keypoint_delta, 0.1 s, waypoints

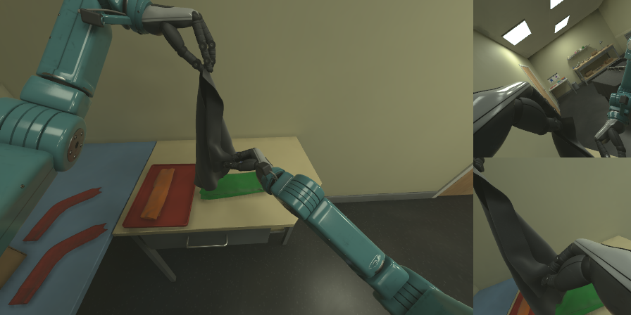R -22 339 364, -89 36 28, 29 -4 96, 0, tips 16 40 125, 22 51 126, 4 48 126. L -64 97 406, 50 86 -13, -87 49 -9, 0, tips 14 -39 125, 19 -51 126, 4 -49 126. Base. Head 0 41. Camera 1447, 0 66 75, 100 0 0

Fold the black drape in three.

R531475505502512492503511501t501522491i497486494m501492496 L496502500501499502501499506t503475490i500514494m501508496 B499499500 E498500
